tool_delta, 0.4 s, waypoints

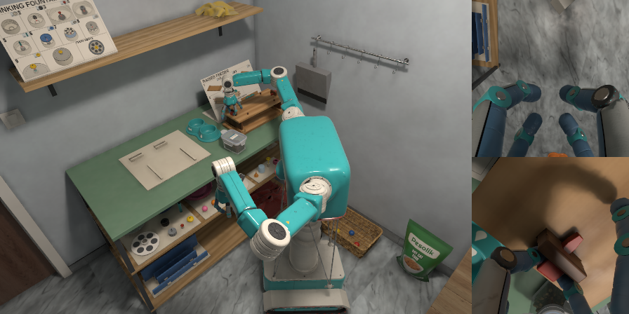R -100 1037 1685, 4 100 3, 64 0 -77, 17, tips 0 -15 123, 75 0 122, 0 15 123, -75 0 122. L -95 928 810, 0 100 1, 100 0 7, 29, tips 0 21 123, 21 0 123, 0 -21 123, -21 0 123. Base. Camera 1167, -5 64 77, 100 7 0

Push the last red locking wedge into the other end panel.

R502500501500500500486t500509496i501500500m500487493r500500499 L500500500500500501501t500500500i500500500m500500500r499500500 B500500500
